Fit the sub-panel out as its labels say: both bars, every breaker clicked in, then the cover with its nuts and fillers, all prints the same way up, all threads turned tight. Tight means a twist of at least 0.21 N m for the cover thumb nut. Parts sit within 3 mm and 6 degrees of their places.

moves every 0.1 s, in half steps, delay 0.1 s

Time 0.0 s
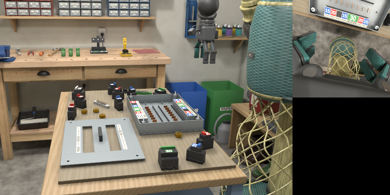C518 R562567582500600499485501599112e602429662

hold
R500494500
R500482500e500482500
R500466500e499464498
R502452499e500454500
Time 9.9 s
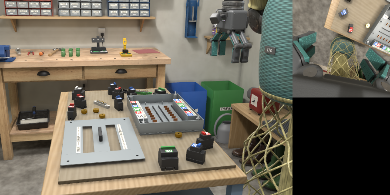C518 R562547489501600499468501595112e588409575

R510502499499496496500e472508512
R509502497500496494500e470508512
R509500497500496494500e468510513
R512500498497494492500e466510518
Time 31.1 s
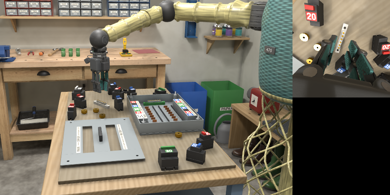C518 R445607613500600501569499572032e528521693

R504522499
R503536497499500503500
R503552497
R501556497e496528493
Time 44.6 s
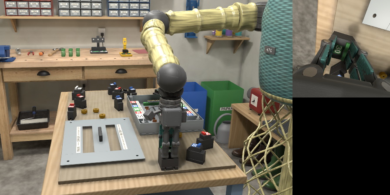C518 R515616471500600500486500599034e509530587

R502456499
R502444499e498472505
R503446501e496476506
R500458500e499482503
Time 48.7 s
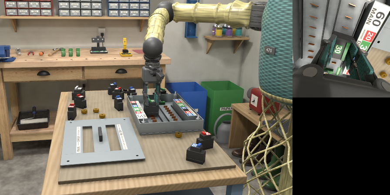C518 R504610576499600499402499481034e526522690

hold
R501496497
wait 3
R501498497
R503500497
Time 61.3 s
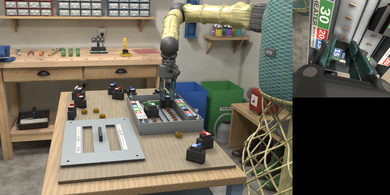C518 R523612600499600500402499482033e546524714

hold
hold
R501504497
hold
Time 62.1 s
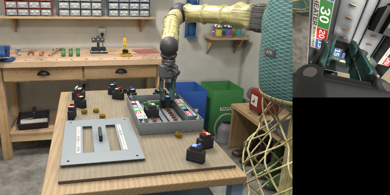C518 R523612600499600499402499482033e547524715

R501504502
hold
R503506501
R504504501
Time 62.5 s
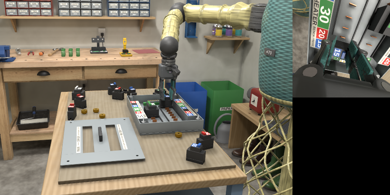C518 R523612601499600499402499482033e547524715

R504504499
R503506497
hold
R501504496
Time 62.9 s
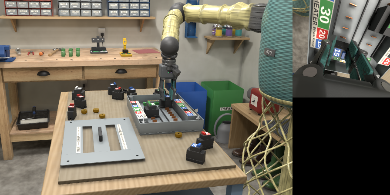C518 R524612600498600500402498481033e546524714

R499504496
hold
R497504499
hold
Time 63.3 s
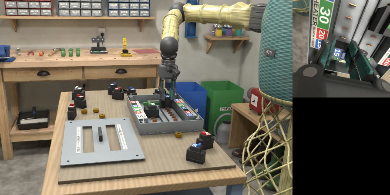C518 R523612600499600500402499482033e546524714

R496506501
hold
R497504503
R499504504
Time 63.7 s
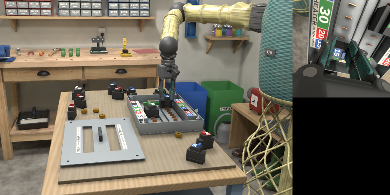C518 R523612600500600500402499482033e546524714

hold
R499506504
R500506506
R502506506
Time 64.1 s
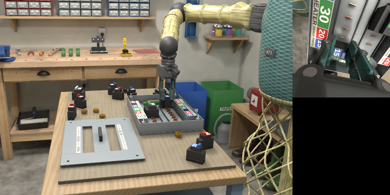C518 R523612601499600499402499482033e547524715

R504506505
hold
R505506502
R507506502
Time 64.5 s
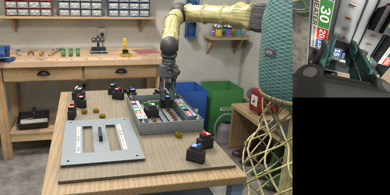C518 R523612601498600498402498481033e548524716

hold
R506506500
hold
R506506498
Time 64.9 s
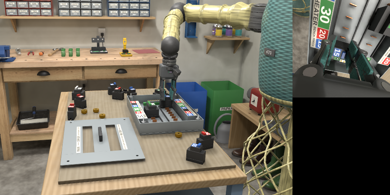C518 R524612601497600499402497481033e547524715

R505506496
hold
R505504496
R502504495
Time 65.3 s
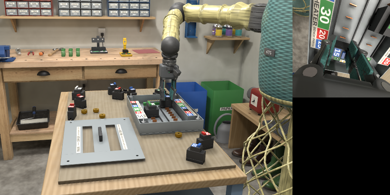C518 R524612600497600500402498481033e546524714

R502506493
R500506494
hold
R498504494
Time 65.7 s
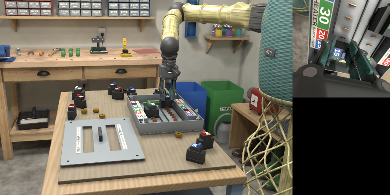C518 R524612600499600501402499482033e545524713

R497504497
R497504497
R495504498
R495504498
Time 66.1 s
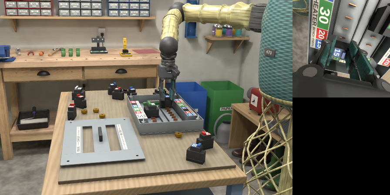C518 R523612600500600501402500482033e545524713

R494506500
R494504502
R492504503
R494506502
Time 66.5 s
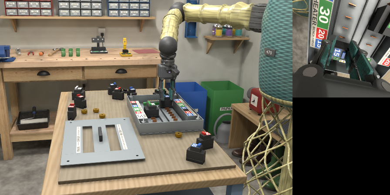C518 R523612600500600500402500482033e546524714

R495506504
R494504506
R496506506
R496506508
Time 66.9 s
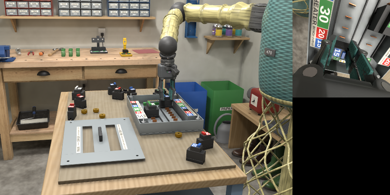C518 R523612601500600499402500482033e547524715

R498506507
R499506504
R501506502503502503500
R503506501
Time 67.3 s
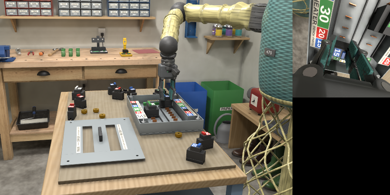C518 R523612601499600498402499482033e547524715

R504506499
hold
R503504497
hold
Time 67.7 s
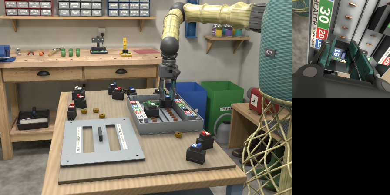C518 R523612601498600499402498482033e547524715

R503506501
R504506501
R504504501
R506504500
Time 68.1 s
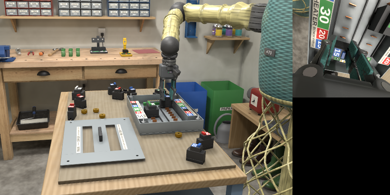C518 R524612601497600499402497482033e547524715

R506506500
R508506499
R509504497
hold
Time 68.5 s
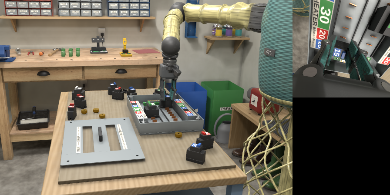C518 R524612600497600500402497482033e547524715

R509506497
R508506497499500496500
R503506497500500500500
R501506497503500501500
